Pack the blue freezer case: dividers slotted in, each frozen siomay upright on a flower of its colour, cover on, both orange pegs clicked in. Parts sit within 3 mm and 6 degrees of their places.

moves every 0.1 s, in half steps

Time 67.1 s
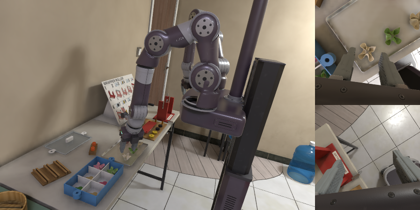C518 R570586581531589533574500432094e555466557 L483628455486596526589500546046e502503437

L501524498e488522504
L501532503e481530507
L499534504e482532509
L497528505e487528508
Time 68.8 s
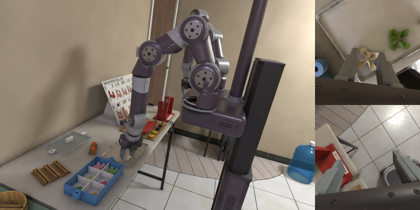C518 R570586581531589533574500432094e555466557 L482637456486595526588500548036e498512439

L501498498500500500497
L501500498500500500497
L501498498500500500497
hold
L503498499500500500497
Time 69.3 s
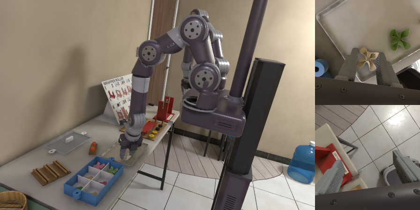C518 R570586581531589533574500432094e555466557 L482637456486596526588500548036e498512439

L503498499
L501484498
L499466497
L495446489500496500500
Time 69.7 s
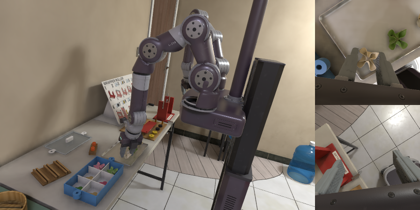C518 R570586581531589533574500432094e555466557 L482634456486596526588500548036e498509439

L487434480500490500500
L470444458500478500500
L454466439500468500500
L447482429500462500500
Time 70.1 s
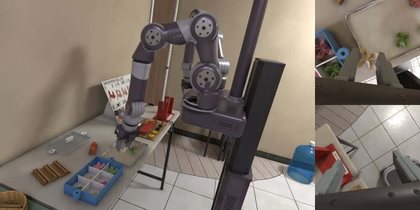C518 R570586581531589533574500432094e555466557 L476622448482595524580500560036e498498433

L445492427500462500500
L445496427500462500500
L445498427500462500500
L445500427499462502500
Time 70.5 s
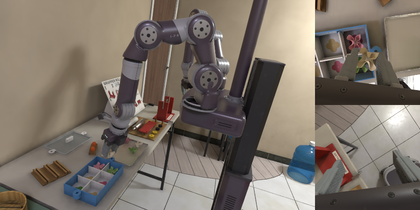C518 R570586581531589533574500432094e555466557 L464622433477595519560499580036e492498423

L448502430497462501500
L454506436498464499500
L458508444500470500500
L472512460499480502500
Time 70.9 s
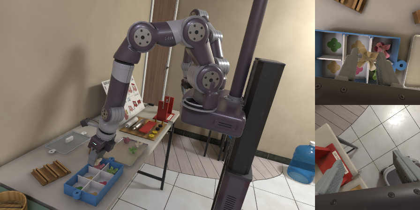C518 R570586581531589533574500432094e555466557 L454623420473596512538499592036e487500416

L483514475499486502500
L492508487
hold
hold
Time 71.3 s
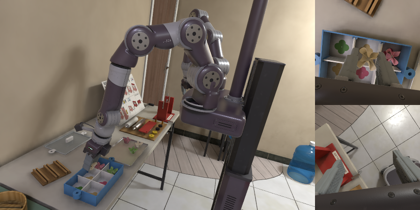C518 R570586581531589534574500432094e555466557 L451625416472595510532499595036e486502414

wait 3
L502498501
hold
hold
L503498499
hold
hold
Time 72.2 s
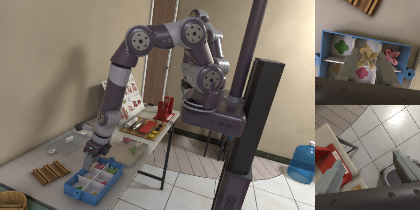C518 R570586581531589534574500432094e555466557 L451625416472595510532500595036e486502415

L501504498500496500500
L497514498503492499500
L497528498503494499500
L501538498500496500500
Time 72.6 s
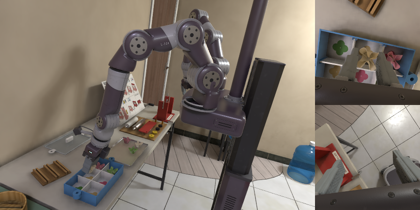C518 R570586581531589534574500432094e555466557 L451630416472596510529498596036e485506414

L503538499
L501530498
L501524498
L503518499
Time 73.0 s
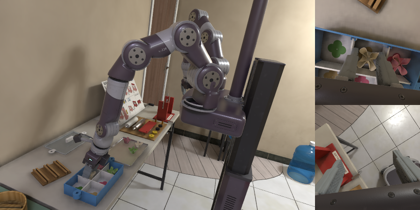C518 R570586581531589534574500432094e555466557 L451637416472596509528499596036e485513414

hold
hold
L500498500
hold
L501498498500500500503
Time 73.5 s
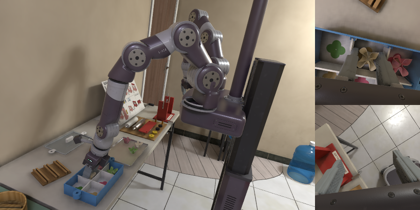C518 R570586581531589534574500432094e555466557 L451637416472595509528499596036e485515414

hold
hold
hold
L502484501
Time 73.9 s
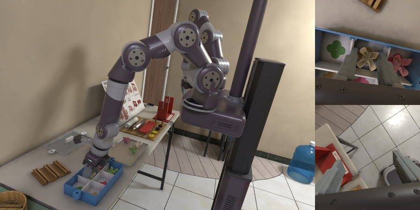C518 R570586581531589534574500432094e555466557 L451637416472596509528499596039e485514414

L502466501
L503454499
L506448502
L515450517499496497500
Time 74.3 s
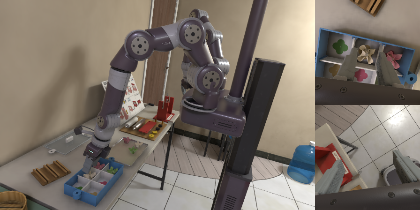C518 R570586581531589534574500432094e555466557 L451627417472596509527499596039e486506415

L525456538499492494500
L541470561499490494500
L555482580498488492508
L560492588498488492500
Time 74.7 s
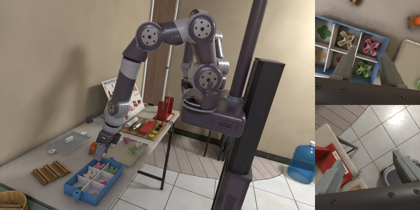C518 R570586581531589534574500432094e555466557 L460621431476597505520500598047e494499425

L560496590500490493500
L557500584
L551502575502498497500e545504544
L547502567e526498541
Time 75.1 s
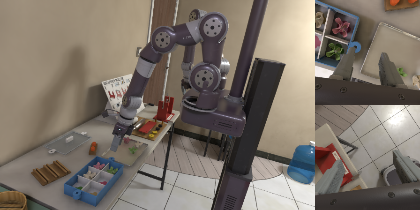C518 R570586581531589534574500432094e555466557 L471621448478598503516500599047e508500437

L539500557501502498500e513494535
L535500549501504498500e511496531
L531500547502504501500e512498529
L540500560502506501500e519498537
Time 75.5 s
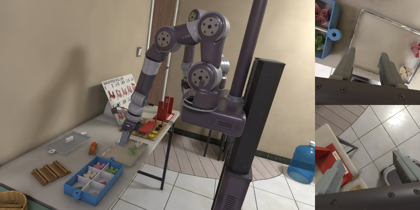C518 R570586581531589533574500432094e555466558 L478621459478597504518500598047e511499445

L551500579503510502500e530500546
L556502590504514505500e536504550
L556504590503518507500e539508550
L551510582503520507500e536516548
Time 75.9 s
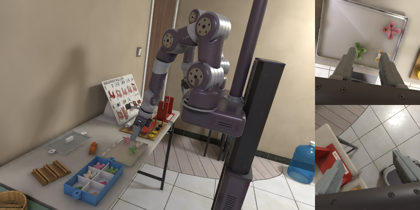C518 R570586582531589534574500432094e555466557 L490622478474596507529501596047e519500456

L543520569504518505500e529524539
L530524549505514503500e520528528
L517524525503508502500e508524517
L506516509e503518507
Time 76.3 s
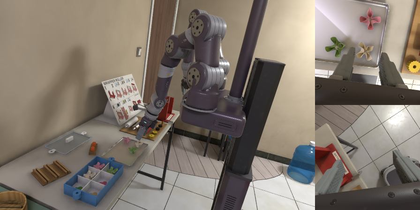C518 R570586582531589533574500432094e555466557 L495627487472596510537501593047e523505463

L502506501e501508498
Le501502498
hold
hold
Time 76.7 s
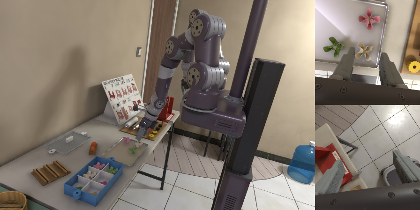C518 R570586581531589533574500432094e555466557 L495628487472596511537500593047e523506463

L499506494e497506501
L498518489e493516503
L497528491e491526506
L495534497e492532509
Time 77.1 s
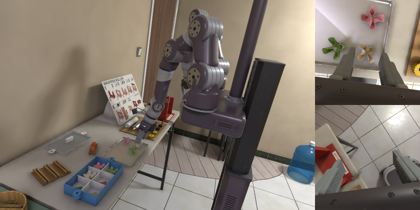C518 R570586581531589533574500432094e555466557 L494632486473596511537500593047e521509464

L493532500e492532509
L494526501e494526506
L497514501e496516502
L498504499e499506502
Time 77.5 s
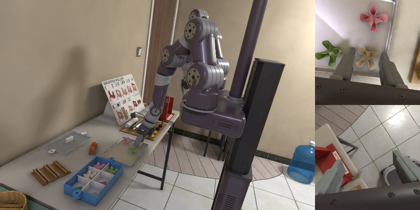C518 R570586582531589533574500432094e555466557 L493637487473596511537500593047e520515465

hold
hold
L501498498502500501497
hold
L502498497500500500497
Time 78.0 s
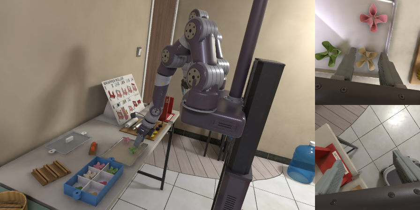C518 R570586582531589533574500432094e555466557 L493637487472595511537500593044e520515465

hold
L501498498500500500497
hold
L499500497500500500497
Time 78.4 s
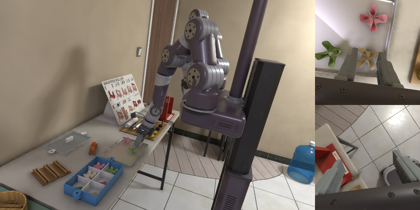C518 R570586582531589533574500432094e555466557 L493637487472595511537500593038e520515465

hold
L502500497500500500497
hold
L501500498500500500497
hold
L499500497500500500497
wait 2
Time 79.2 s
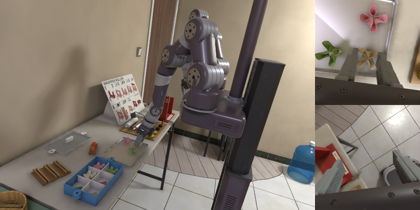C518 R570586582531589533574500432094e555466557 L493637487472596511537500593036e520515465

L501484498
L499468497
L497450493
L492440483500498500500
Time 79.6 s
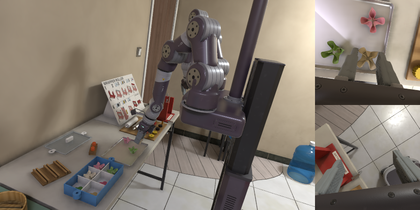C518 R570586582531589533574500432094e555466557 L493631486472595511537500593036e520509464

L472444460499492497500
L450460434497486493500
L442478418496484492500
L440488412497484493500
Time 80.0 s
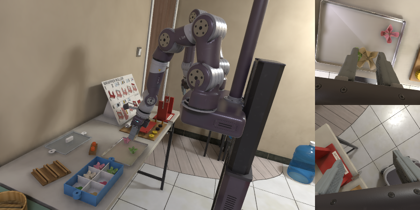C518 R570586581531589533574500432094e555466557 L484622474476597508529499596036e513499456

L445496409498486496500
L450500405497488498500
L453500404497490498500
L454498402497492498500
